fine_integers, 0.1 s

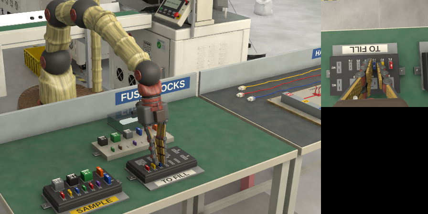R 768 197 61, 24 5 -97, 23 -97 0, 13. Base. Camera 2072 -308 848, -85 33 -40, 35 93 2
76760,19675,6093,-30707,-3659,-3824,1275,0,0,0

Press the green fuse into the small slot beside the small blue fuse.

76760,19703,6383,-30712,-3659,-3809,1300,-8,-3,0
